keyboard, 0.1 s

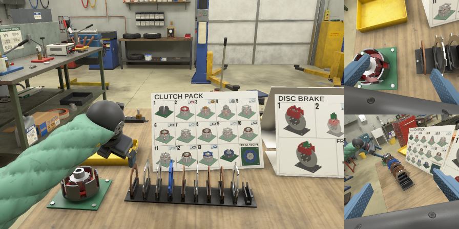R 544 237 653, -90 22 37, 41 14 90, 110. L -176 391 720, -9 78 62, 89 34 -29, 110. Base. Camera 1359, 0 35 94, 100 1 0

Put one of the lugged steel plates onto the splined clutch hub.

L> d22 f3 s2 k1 e3 j2
